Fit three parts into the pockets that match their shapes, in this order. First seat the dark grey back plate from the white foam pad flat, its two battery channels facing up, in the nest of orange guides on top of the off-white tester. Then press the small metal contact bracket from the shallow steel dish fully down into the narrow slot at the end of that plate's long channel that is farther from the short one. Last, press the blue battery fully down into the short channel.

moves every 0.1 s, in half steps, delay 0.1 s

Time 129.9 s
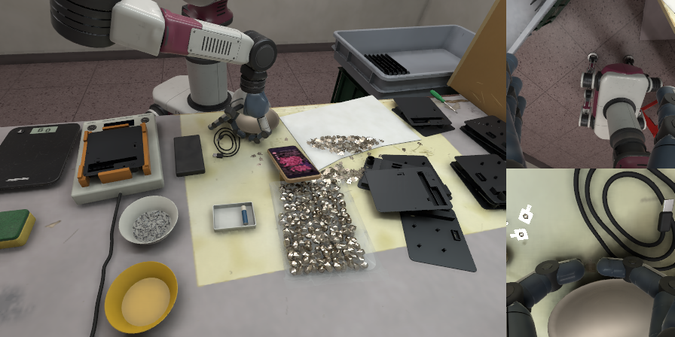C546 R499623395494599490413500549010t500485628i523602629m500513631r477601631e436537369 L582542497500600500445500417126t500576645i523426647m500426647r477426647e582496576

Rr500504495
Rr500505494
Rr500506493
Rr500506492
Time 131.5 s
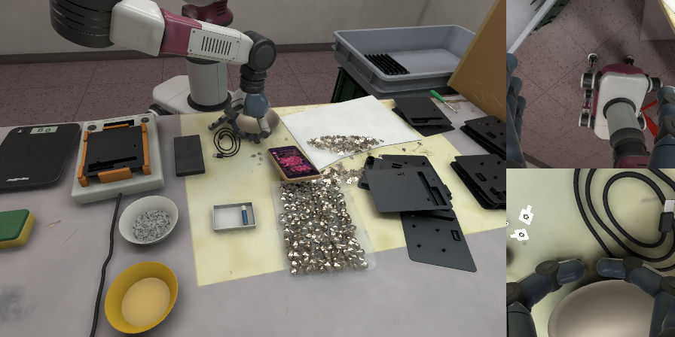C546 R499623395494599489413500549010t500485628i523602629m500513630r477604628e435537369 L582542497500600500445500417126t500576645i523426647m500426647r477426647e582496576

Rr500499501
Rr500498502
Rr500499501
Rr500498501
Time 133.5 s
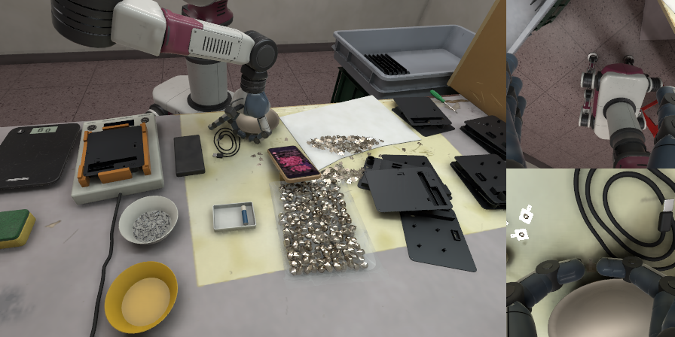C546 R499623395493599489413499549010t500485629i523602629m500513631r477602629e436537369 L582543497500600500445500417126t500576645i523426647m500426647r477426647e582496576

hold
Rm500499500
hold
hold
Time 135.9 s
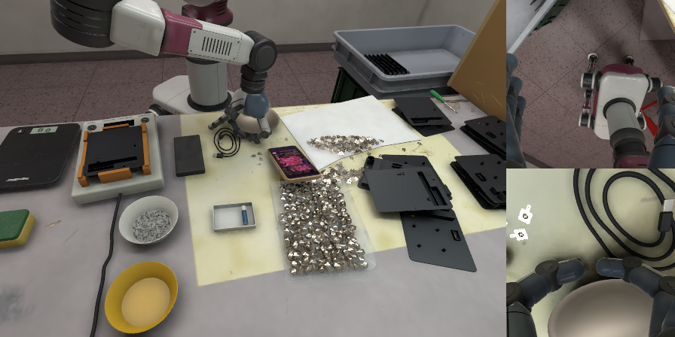C546 R499623395493599490413499549010t500485629i523602629m500513631r477603629e436537369 L582542497500600500445500417126t500576645i523426647m500426647r477426647e582496576

hold
hold
hold
hold
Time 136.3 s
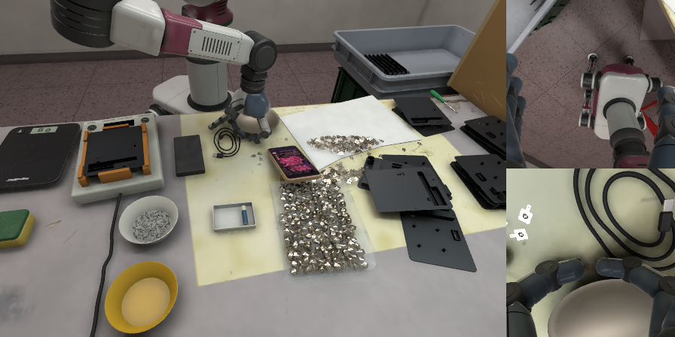C546 R499623395493599490413499549010t500485629i523602629m500513631r477603629e436537369 L582542497500600500445500417126t500576645i523426647m500426647r477426647e582496576

hold
hold
hold
hold
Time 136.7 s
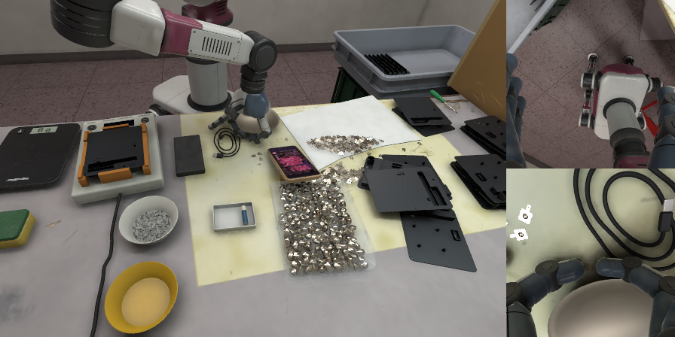C546 R499623395493599490413499549010t500485629i523602629m500513631r477603629e436537369 L582542497500600500445500417126t500576645i523426647m500426647r477426647e582496576

Rt500504500m500495500
Rt500505500
Rm500495500
Rt500504500m500495500
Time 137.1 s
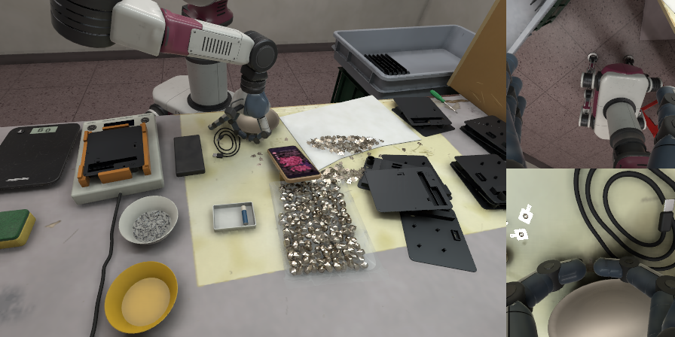C546 R499623395493599490413499549003t500488629i523602629m500509631r477603629e436537369 L582543497500600500445500417126t500576645i523426647m500426647r477426647e582496576

Rt500504500
Rm500499500
Rt500499500
Rt500501499i500499501m500496498r500498501
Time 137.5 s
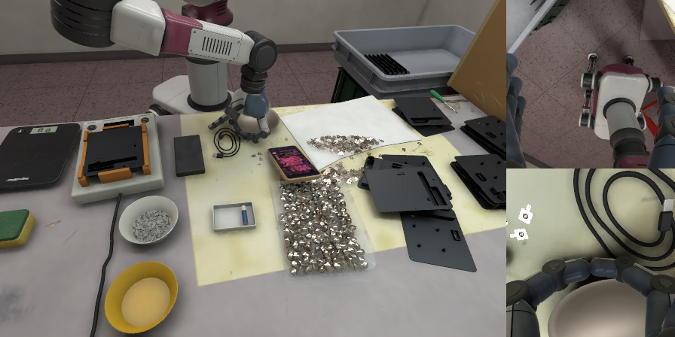C546 R499623395493599490413499549000t500491629i523602629m500507631r477603629e436537369 L582543497500600500445500417126t500576645i523426647m500426647r477426647e582496576

Ri500497503r500497503
R500502498i500496503r500496503
Ri500496503r500494505
hold
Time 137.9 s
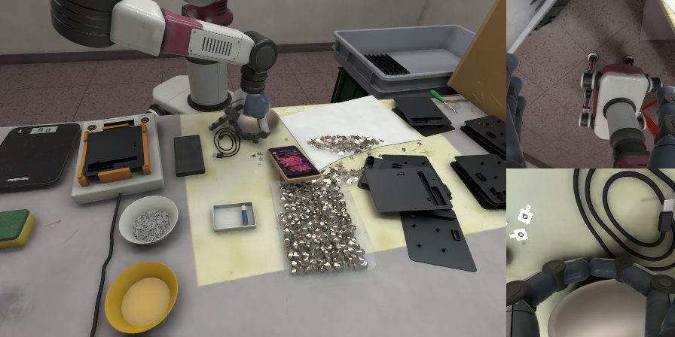C546 R499623395493599490413499549000t500491629i523599633m500506631r477601631e436537369 L582542497500600500445500417126t500576645i523426647m500426647r477426647e582496576

R500502500i500495503r500494505
hold
hold
hold
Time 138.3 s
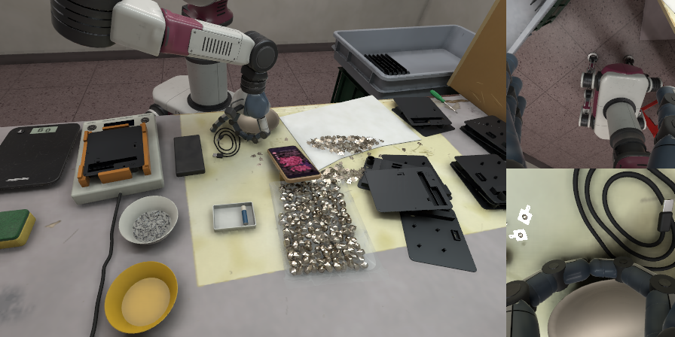C546 R499623395493599491413498549000t500491629i523594636m500506631r477600632e436537369 L582542497500600500445500417126t500576645i523426647m500426647r477426647e582496576

hold
hold
hold
hold
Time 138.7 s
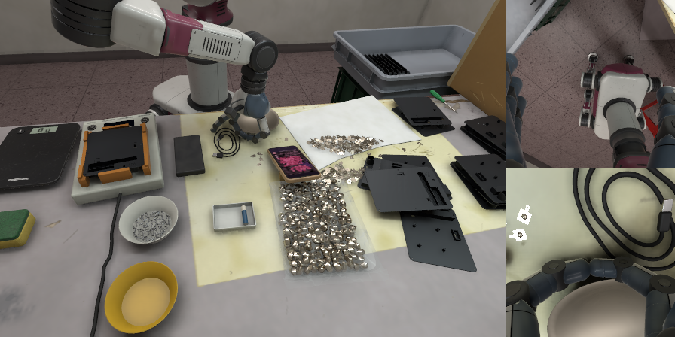C546 R499623395493599491413498549000t500491629i523593636m500506631r477600632e436537369 L582543497500600500445500417126t500576645i523426647m500426647r477426647e582496576

hold
hold
hold
R500496498
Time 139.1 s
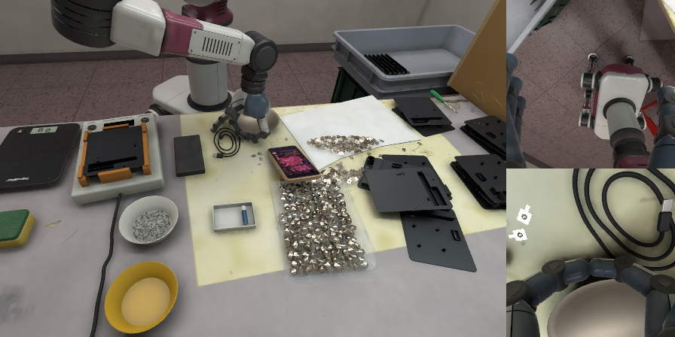C546 R499623395493599491413498549000t500491629i523593636m500506631r477600632e436537369 L582543497500600500445500417126t500576645i523426647m500426647r477426647e582496576

R498488496
R499476490
R497468482498498500500i500500501
R496466472498482500500
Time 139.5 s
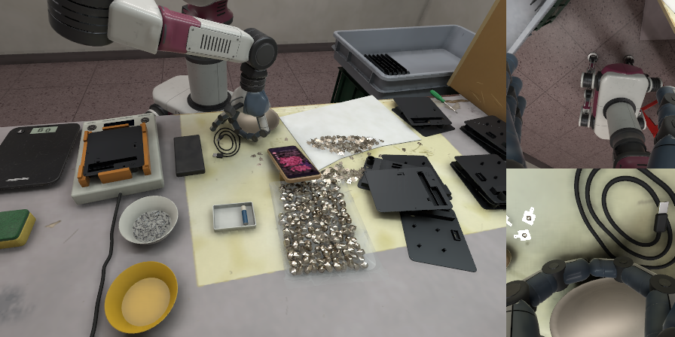C546 R499620394493599490413499549000t500491629i523593636m500506631r477595635e433535370 L582542497500600500445500417126t500576645i523426647m500426647r477426647e582496576

R494468464500464500500i500499501r500499501
R493470457500452500500
R491470455500450500500r500500499
R489472457500450500500r500502498
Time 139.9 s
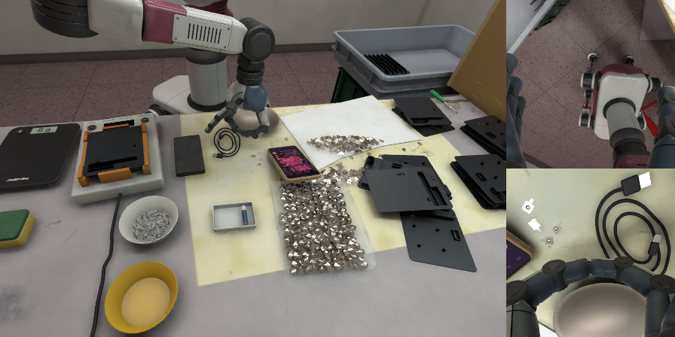C546 R498613386496599489403499524000t500491629i523593637m500506631r477595636e425533371 L582542497500600500445500417126t500576645i523426647m500426647r477426647e582496576

R485476459500450500500r500501499
R476480462498448500500r500498501
R470482464498448500500
R468484466500448500500
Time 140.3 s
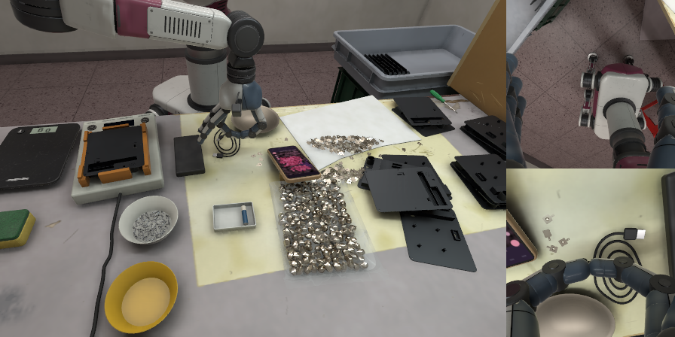C546 R494608378501599488401499488000t500491629i523593637m500506631r477594636e415534374 L582543497500600500445500417126t500576645i523426647m500426647r477426647e582496576

R466486466500448500500
R464486468500450500500
R464486468500450500500
R466484468500448500500
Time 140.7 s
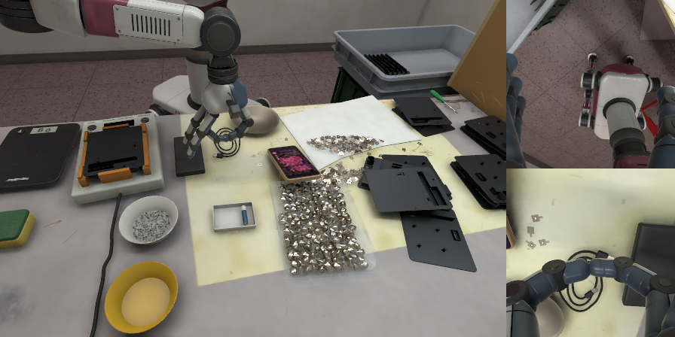C546 R486604370506599489414500449000t500491629i523593637m500506631r477592637e404536378 L582542497500600500445500417126t500576645i523426647m500426647r477426647e582496576

R466486468500448500500
R464486468500450500500
R462488472500450500500
R459492477500450500500
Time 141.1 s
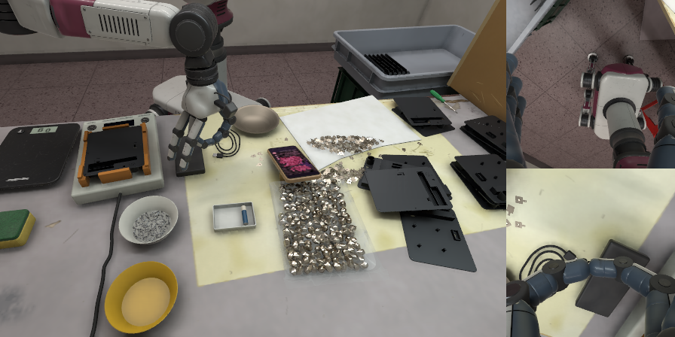C546 R480602364509599492434500425000t500491629i523593637m500506631r477592637e395539383 L582543497500600500445500417126t500576645i523426647m500426647r477426647e582496576

R457494483500448500500
R455496487500448500500
R453498489500448500500e464510526
R453500489500450500500e468508530
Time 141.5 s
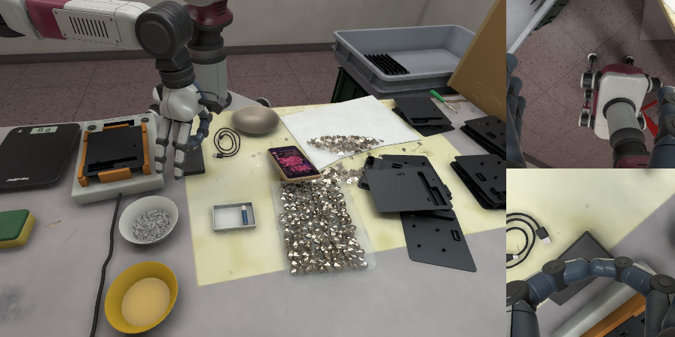C546 R469601361512599496471500404000t500491629i523593637m500506631r477592637e387543389 L582543497500600500445500417126t500576645i523426647m500426647r477426647e582496576

R453498489500450500500e470508528
R453500489500448500500
R455498489500448502500
R454498491500448502500
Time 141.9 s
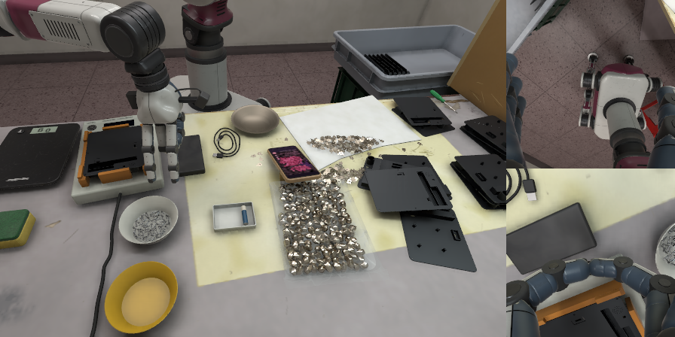C546 R461601359513599500503500400000t500491629i523593637m500506631r477592637e381545395 L582543497500600500445500417126t500576645i523426647m500426647r477426647e582496576

R456502491500452500500
R460510492502466500500
R464514492500484500500
R468518494
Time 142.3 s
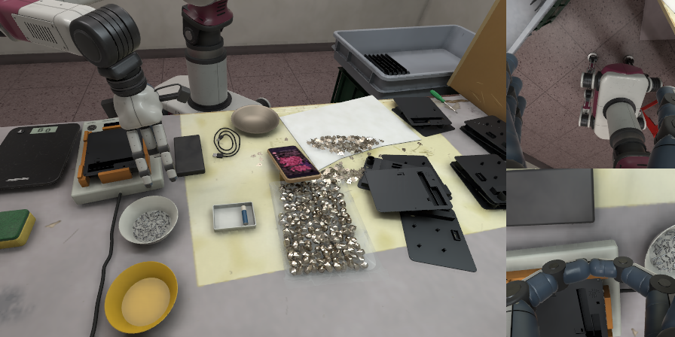C546 R452601357512599504531500405000t500491629i523593637m500506631r477592637e378546399 L582543497500600500445500417126t500576645i523426647m500426647r477426647e582496576

R472520496
R484514497
hold
hold
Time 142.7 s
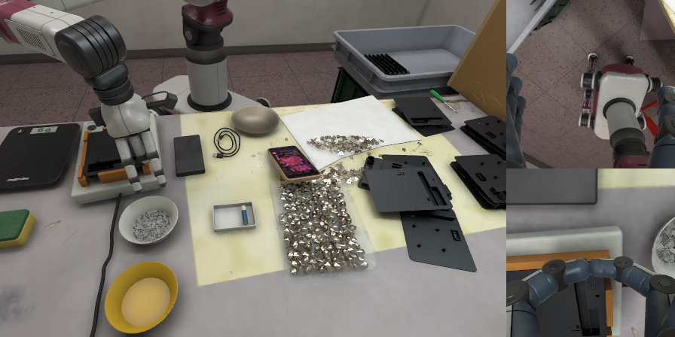C546 R447604356512599504532500405000t500491629i523593637m500506631r477592637e376547401 L582543497500600500445500417126t500576645i523426647m500426647r477426647e582496576

R500500500
hold
hold
hold
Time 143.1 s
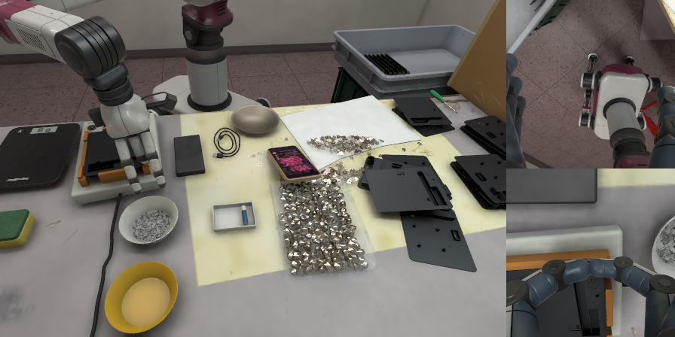C546 R447604356512599504531500405000t500491629i523593637m500506631r477592637e376547401 L582543497500600500445500417126t500576645i523426647m500426647r477426647e582496576

hold
hold
hold
hold
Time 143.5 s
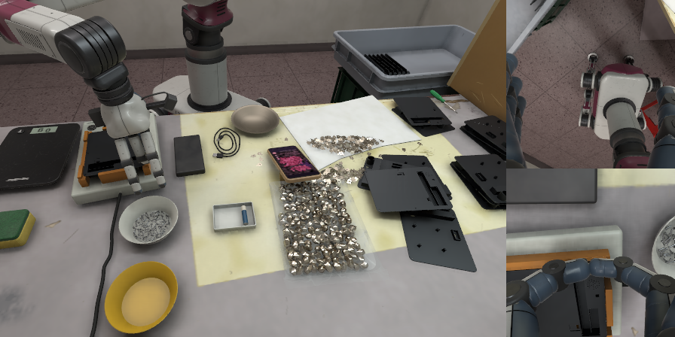C546 R447604356512599504531500405000t500491629i523593637m500506631r477592637e376547401 L582543497500600500445500417126t500576645i523426647m500426647r477426647e582496576

hold
hold
hold
hold
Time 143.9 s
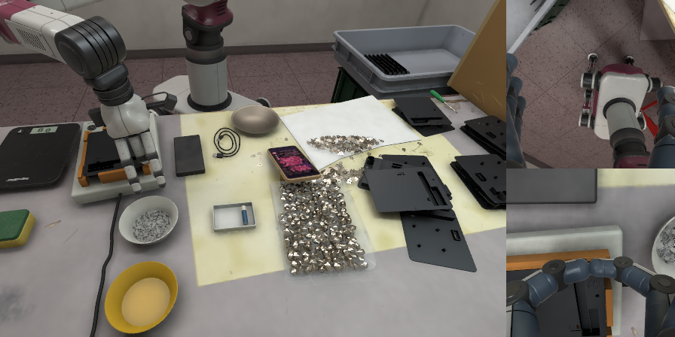C546 R447604356512599504531500405000t500491629i523593637m500506631r477592637e376547401 L582543497500600500445500417126t500576645i523426647m500426647r477426647e582496576

hold
hold
hold
hold
